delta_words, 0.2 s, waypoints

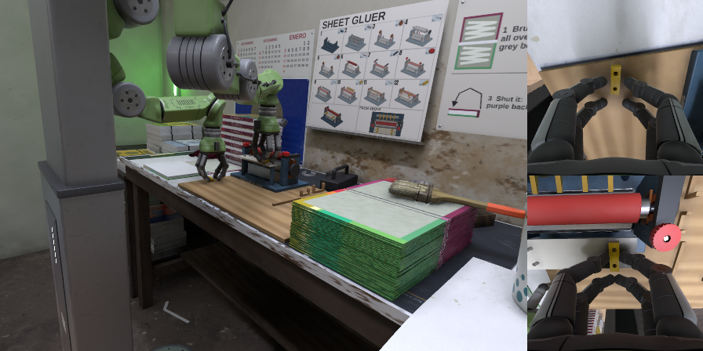R 17 217 1101, 1 100 1, 66 0 -75, 10, tips 18 -14 146, 18 13 146, -18 5 144, -18 -8 144. L -175 303 1141, 0 100 0, 86 1 50, 23, tips 18 19 146, 18 -19 147, -18 -19 147, -18 19 147. Base. Camera 1185, 1 25 97, 100 -5 0

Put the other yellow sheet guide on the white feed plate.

R right 0 open 2t500499500i500502500m500502500r500498500 L down 7 tipaway 0t500500501i500500500m500500500r500500500 B500500500
